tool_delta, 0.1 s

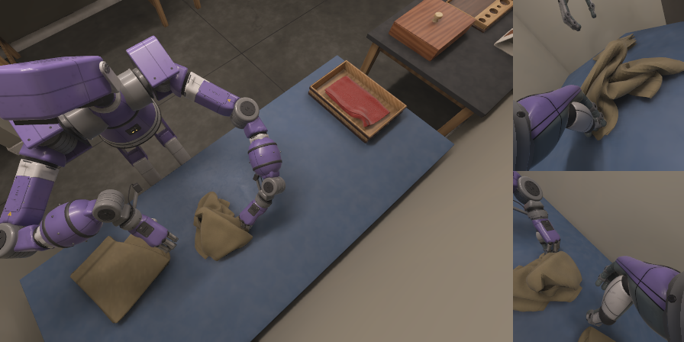R -326 855 128, 0 100 0, 81 -1 -58, 50, tips 15 15 124, 21 79 125, 4 80 125, -13 80 122. L -70 1041 213, -13 98 -14, 69 19 70, 0, tips 14 -53 122, 22 -50 125, 4 -51 125, -12 -47 122. Base. Camera 1059, -3 92 38, 100 3 0

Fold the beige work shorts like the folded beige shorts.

R500500500500500500501t500499500i500500500m500500500r500500500 L500505502498500499500t506470481i496523488m501513493r500500500 B500500500
